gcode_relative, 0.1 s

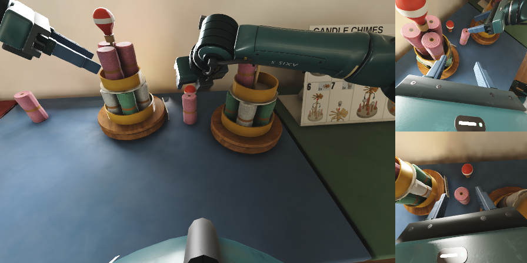R 567 26 155, 66 24 -71, 34 -94 0, 66. L 473 233 252, 41 -59 -70, -82 -57 0, 65. Base. Head 1 43. Camera 112 2 393, 73 2 -68, 2 -100 0

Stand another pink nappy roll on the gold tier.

T1 G91 G1 X4.5 Y3.3 Z-4.0
T2 G91 G1 X1.0 Y23.7 Z-5.9 A-0.1 B0.1 C1.6 S65.9
